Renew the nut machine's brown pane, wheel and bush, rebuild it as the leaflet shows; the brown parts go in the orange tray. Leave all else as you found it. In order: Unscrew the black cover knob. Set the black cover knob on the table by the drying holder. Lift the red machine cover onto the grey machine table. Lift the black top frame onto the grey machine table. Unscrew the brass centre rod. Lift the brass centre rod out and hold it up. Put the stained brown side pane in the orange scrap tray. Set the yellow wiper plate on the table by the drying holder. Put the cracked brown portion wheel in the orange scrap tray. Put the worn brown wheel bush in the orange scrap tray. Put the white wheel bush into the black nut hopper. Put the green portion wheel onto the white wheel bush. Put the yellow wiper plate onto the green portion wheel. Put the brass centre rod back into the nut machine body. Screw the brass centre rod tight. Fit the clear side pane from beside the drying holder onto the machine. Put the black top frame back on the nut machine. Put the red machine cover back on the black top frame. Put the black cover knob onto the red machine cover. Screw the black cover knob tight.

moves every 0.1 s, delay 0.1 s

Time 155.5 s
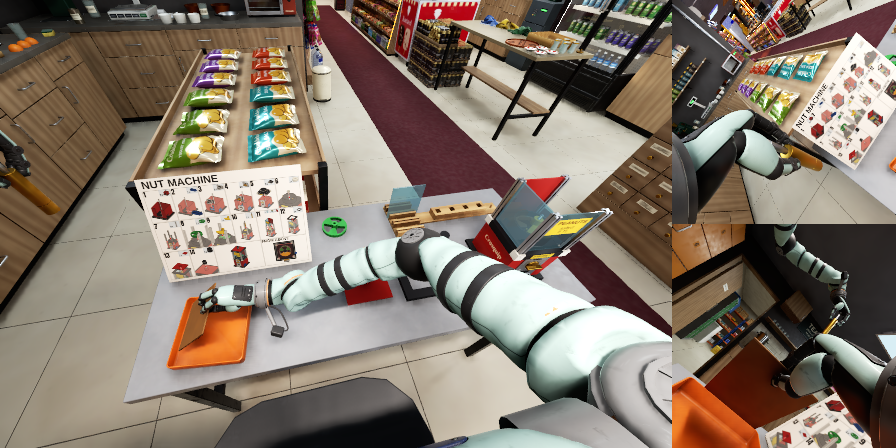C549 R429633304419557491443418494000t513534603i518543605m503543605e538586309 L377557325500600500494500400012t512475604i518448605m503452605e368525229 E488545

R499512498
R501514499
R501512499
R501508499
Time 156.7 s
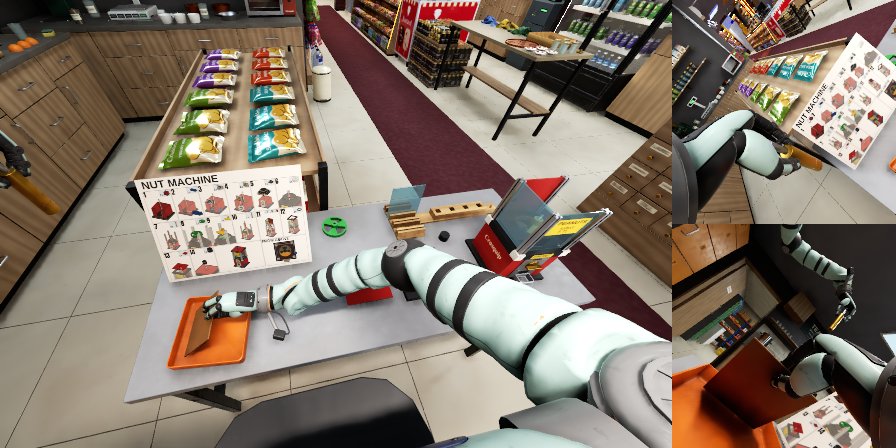C549 R429641304419557489443418492000t513533604i517543605m504543605e532589306 L377557325500600500494500400012t512475604i518448605m503452605e368525230 E488545

Rt500499500i500502500m499502500
Rt500499499i500502499m499502499
Rt500495500i500507500m500506500
Rt500488500i500512500m500511500
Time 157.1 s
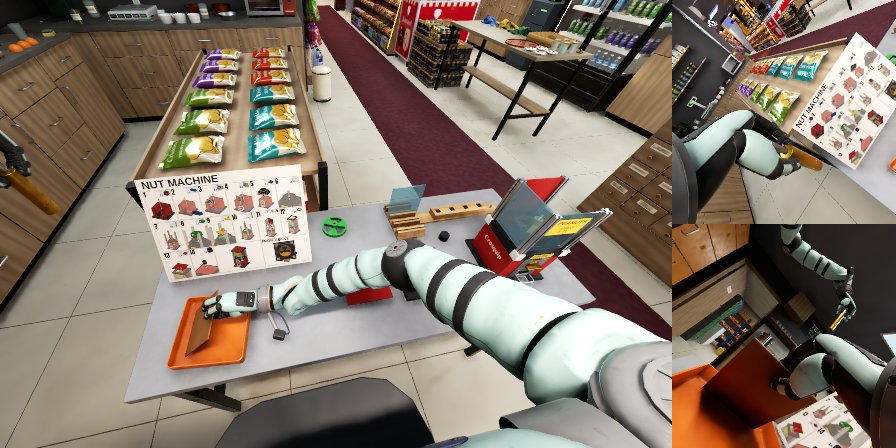C549 R429641304419557489443418492003t513531604i517546605m503546605e532588306 L377557325500600500494500400012t512475604i518448605m503452605e368525230 E488545

Rt500486501i500514500m500513500 Lt503485495m501503499
Rt500490501m500510500
Rt500496500
Rt500499500
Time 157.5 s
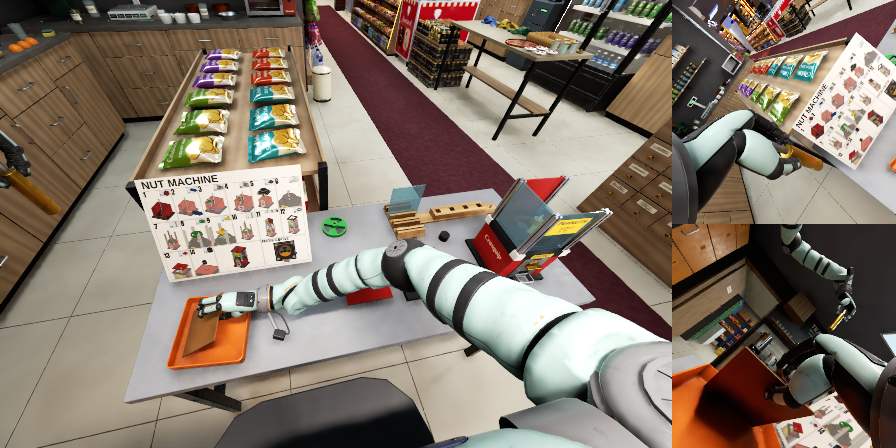C549 R429641304419557489443418492030t513517605i517560605m503560605e532589306 L377557325500600500494500400012t513475604i518448605m503451605e368525230 E488545

R501499499
R503503499
R505506499
R506508499
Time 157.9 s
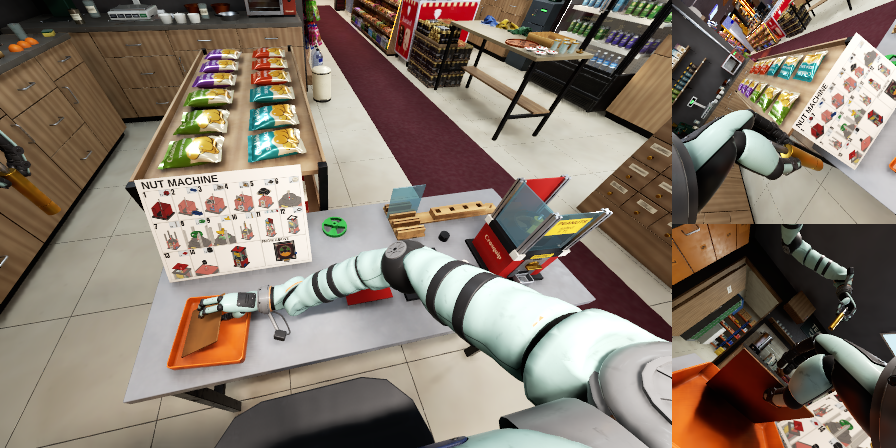C549 R429643304419557489443418492032t513516604i517561605m503561605e532589305 L377557325500600500494500400012t513475604i518448605m503451605e368525230 E488545

R506508500
R507507500499500500500
R508506500
R512503500
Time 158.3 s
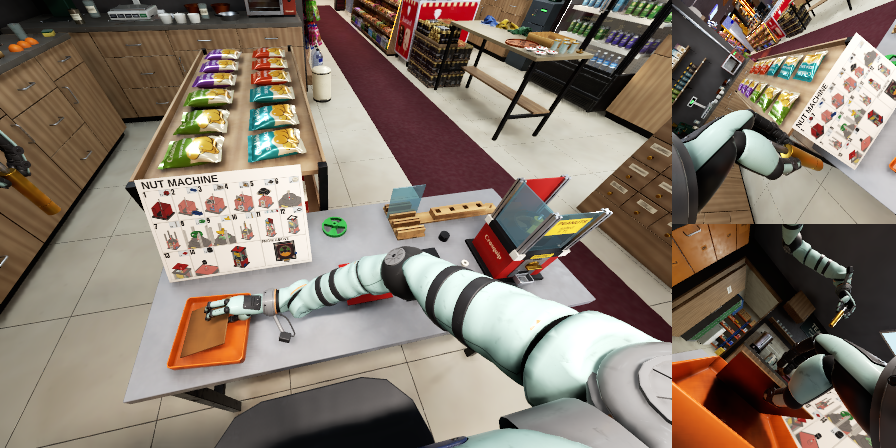C549 R432647304419557488443418493032t513516604i517561605m503561605e532591304 L377557325500600500494500400012t513475604i518448605m503451605e368525230 E488545

R515498501
R515494500
R515490500
R516479501
